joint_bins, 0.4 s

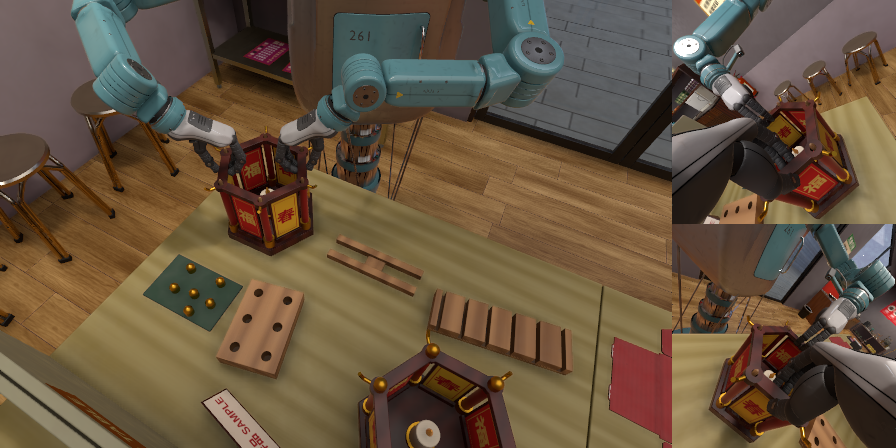R joints 40 80 -43 110 115 -71 -71, 357 -330 970, -1 0 -100, 1 100 0, 15, tips 16 31 124, 24 60 126, 6 61 125. L joints 80 0 -88 89 77 -55 -2, 359 -173 971, -2 0 -100, 2 100 0, 15, tips 15 -33 124, 24 -63 125, 7 -63 125. Torso joints 342. Base. Camera 907 -156 1500, -60 6 -80, 7 100 3

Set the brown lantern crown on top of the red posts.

128 128 128 129 128 128 129 55 127 122 129 128 133 129 128 132 128 129 128 129 129 128 127 129 55 128 133 129 128 123 129 128 123 129 128 128 128 128
